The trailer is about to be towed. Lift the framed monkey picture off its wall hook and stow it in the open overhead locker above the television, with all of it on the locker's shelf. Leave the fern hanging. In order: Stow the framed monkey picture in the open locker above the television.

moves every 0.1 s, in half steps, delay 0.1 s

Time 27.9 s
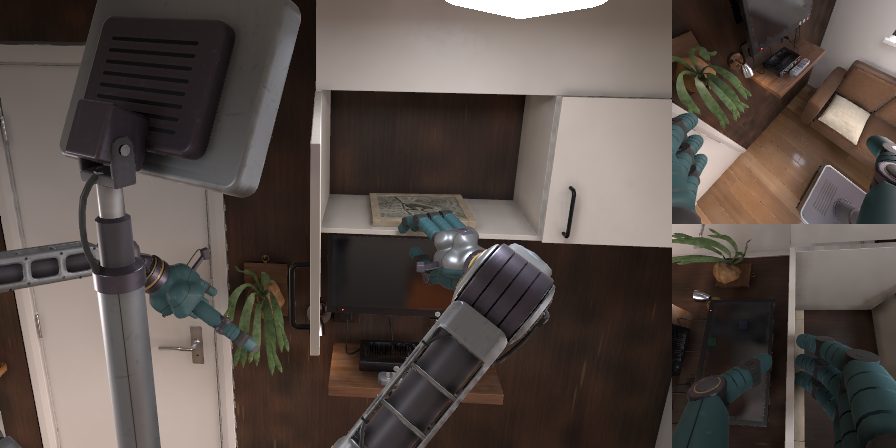C520 R561641612456509589496400508040t500465732i537533735m500533735r463532735e564591436 L439691588560571537556495417202t500647712i537356716m500356717r463356716e308624476

hold
hold
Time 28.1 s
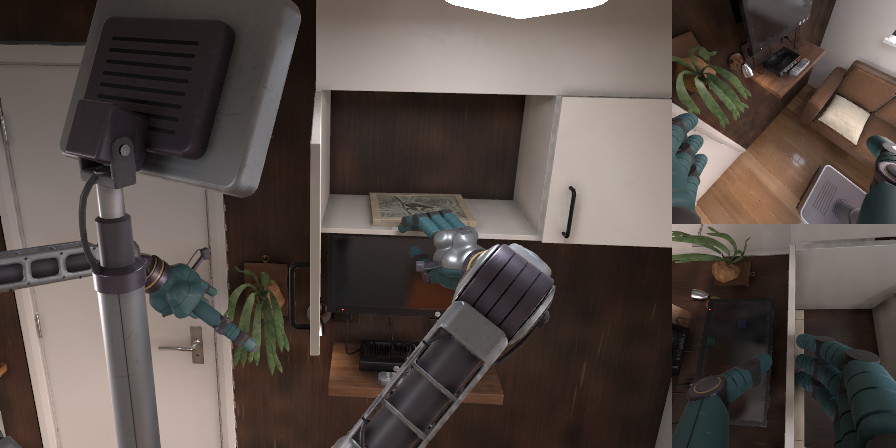C520 R561641612456508589496400508040t500465732i537533735m500533735r463533735e564591436 L439691588560571537556495417202t500647712i537356716m500356717r463356716e308624476

Rr500500499
hold
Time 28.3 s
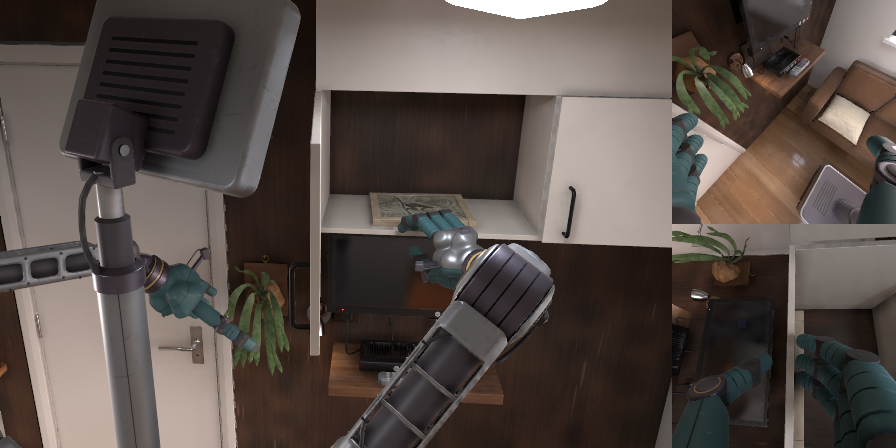C520 R560641612456508590496400508040t500465732i537533735m500533735r463534735e564591436 L439691588560571536556495417202t500647712i537356716m500356717r463356716e308624476

R502498496
hold
hold
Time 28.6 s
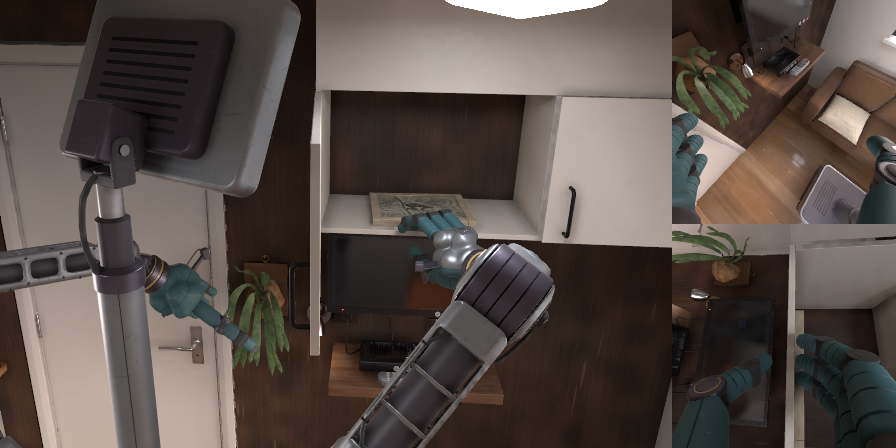C520 R561642612456509590496400508040t500465732i537533735m500533735r463533734e564591436 L439691588561571536556495417202t500647712i537356716m500356717r463356716e308624476

hold
R500494481
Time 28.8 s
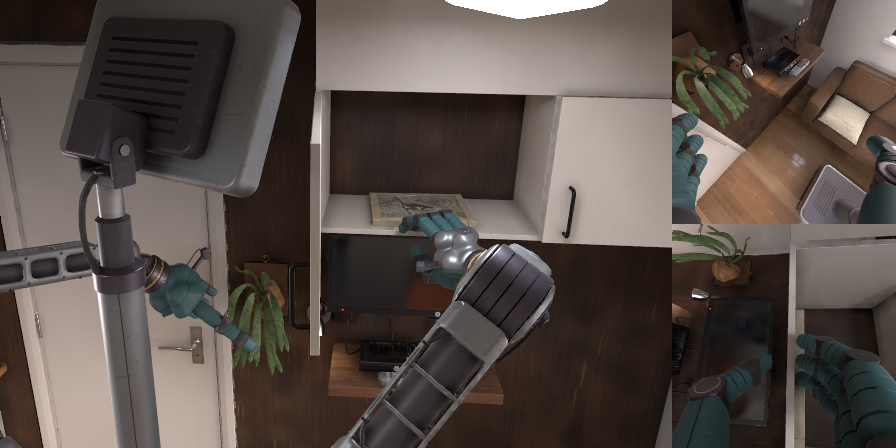C520 R561642612456508590496400508040t500465732i537533735m500533735r463533734e564591436 L439691588560571536556495417202t500647712i537356716m500356717r463356716e308624476

R503490463t500497500i500503500m500503500r500502500
R508486441t500492500i500508500m500509500r500508500
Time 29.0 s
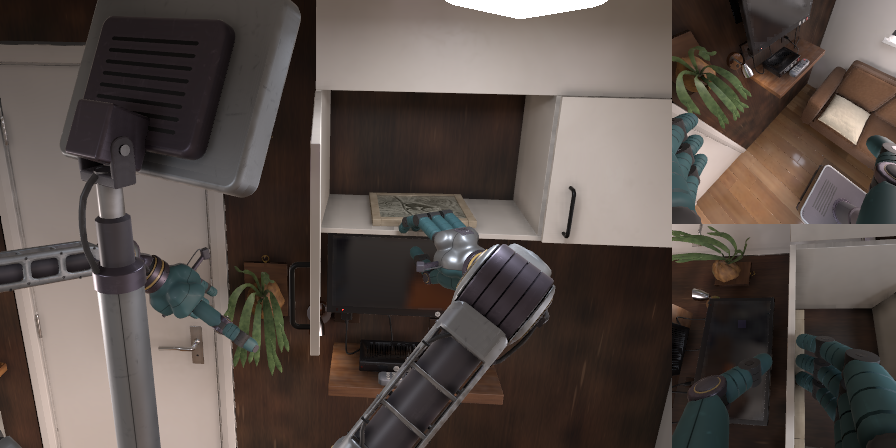C520 R561642610456509590497400508040t500465732i537533735m500533735r463533734e562589434 L439691588560571536556495417202t500647712i537356716m500356717r463356716e308624476

R512482424t500486500i500514500m500514500r500513500
R523480412t500487500i500512500m500512500r500512500
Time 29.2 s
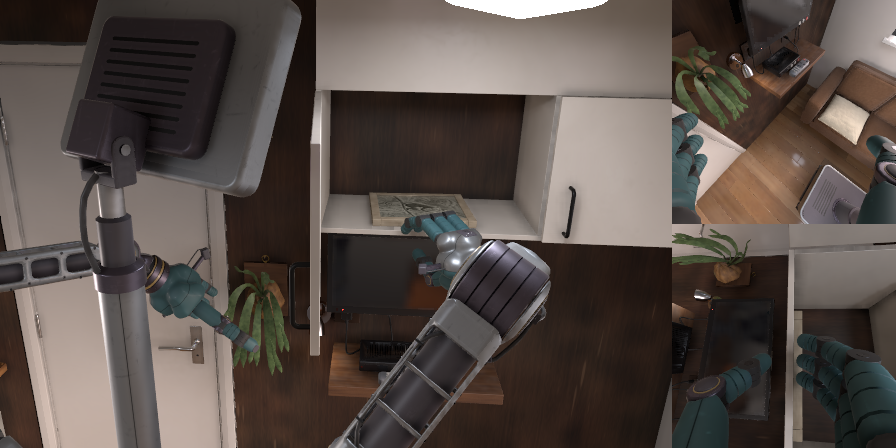C520 R562641606457508590497400508045t500462732i537536735m500536735r463536734e560588432 L439691588561571536556495417202t500647712i537356716m500356717r463356716e308625476

R532480409
R535480412t500496500
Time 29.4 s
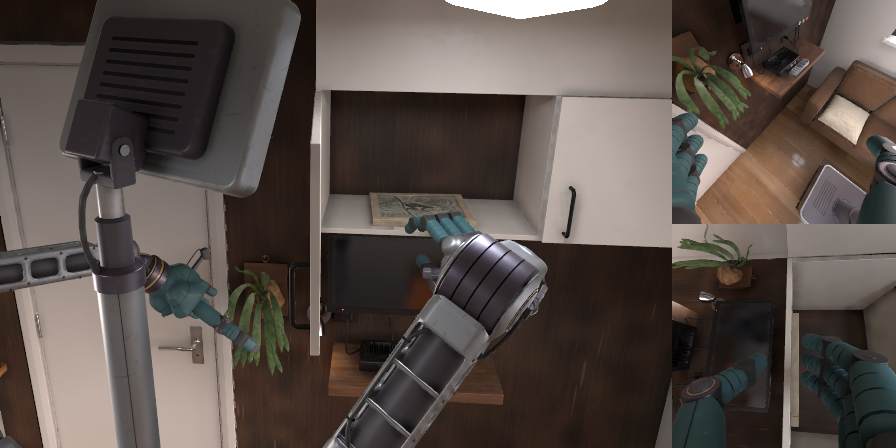C520 R565638594458508590497400507066t500452732i537546735m500546735r463546734e552582426 L439691587561571536556495417202t500647712i537356716m500356717r463356716e308625476

R534482419
R526484436
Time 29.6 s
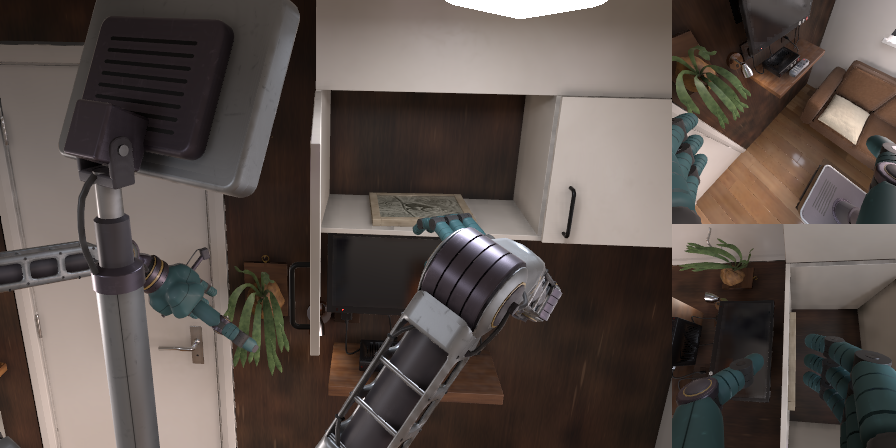C520 R568637587458508590496400508069t500450732i537547735m500547735r463547734e549580424 L439691587561571536556495417202t500647712i537356716m500356717r463356716e308625476

R517488456
R508492479
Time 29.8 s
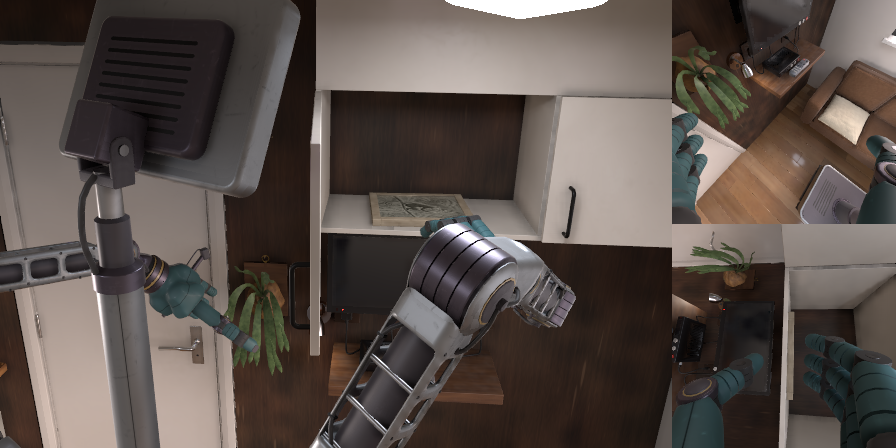C520 R572635579457508590496400508070t500450732i537548735m500548735r463548734e545578422 L439691588561571536556495417202t500647712i537356716m500356717r463356716e308625476

hold
R499496498
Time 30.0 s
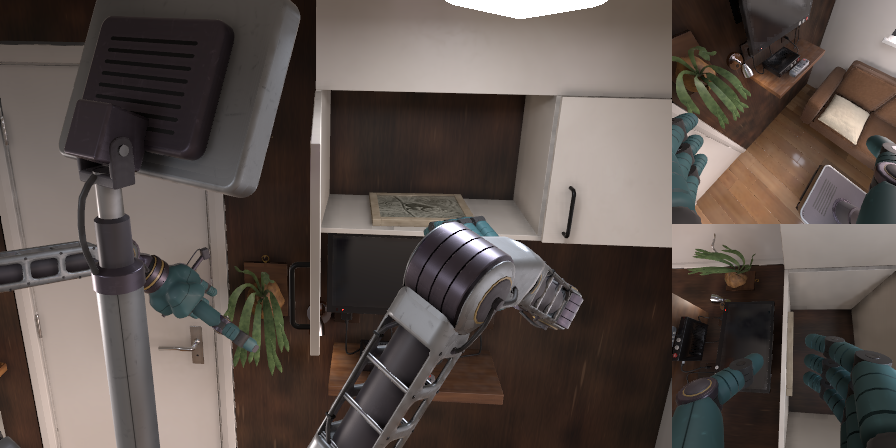C520 R572635578457508590497400508070t500450732i537548735m500548735r463548734e545578422 L439691588561571536556495417202t500647712i537356716m500356717r463356716e308625476

hold
hold
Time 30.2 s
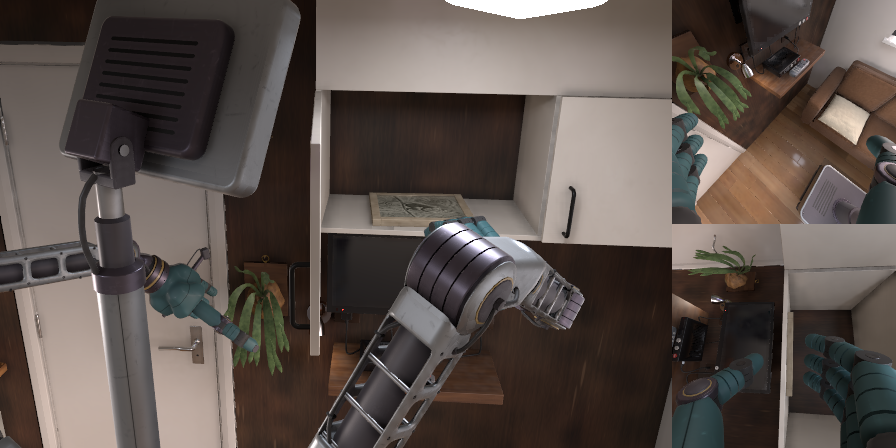C520 R572635578457509590497400508070t500450732i537548735m500548735r463548734e546578422 L439691588561571536556495417202t500647712i537356716m500356717r463356716e308624476

hold
R498496497
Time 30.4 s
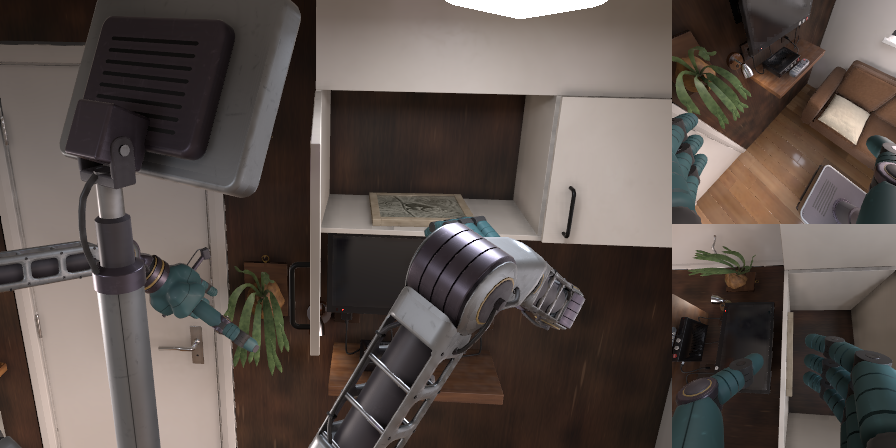C520 R572635578456508590497400508070t500450732i537548735m500548735r463548734e546578422 L439691588560571536556495417202t500647712i537356716m500356717r463356716e308624476

hold
hold
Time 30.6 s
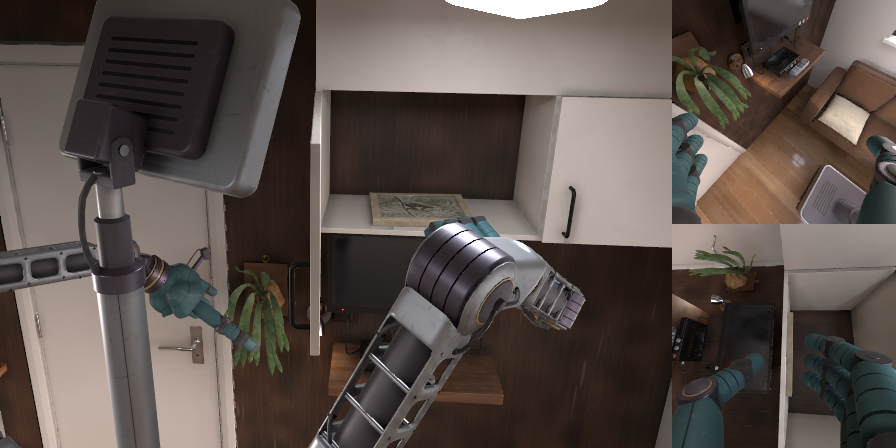C520 R572635578456508590496400508070t500450732i537548735m500548735r463548734e546578422 L439691588560571536556495417202t500647712i537356716m500356717r463356716e308624476

hold
hold
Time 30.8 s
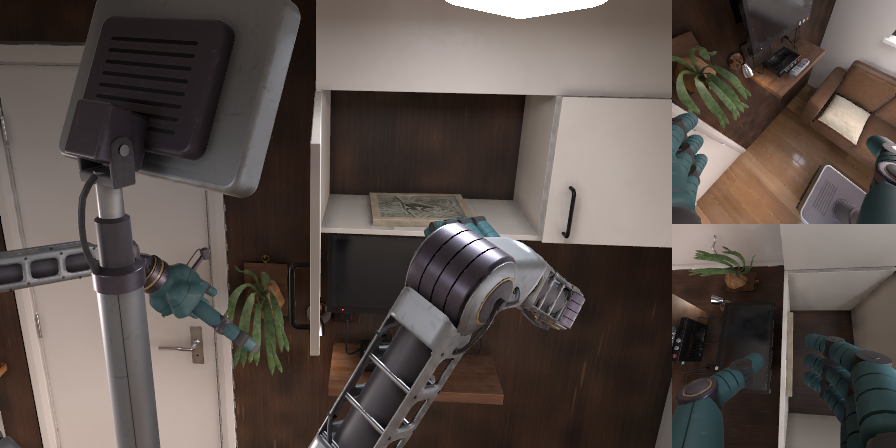C520 R572635578456508590497400508070t500450732i537548735m500548735r463548734e546578422 L439691588560571536556495417202t500647712i537356716m500356717r463356716e308624476

hold
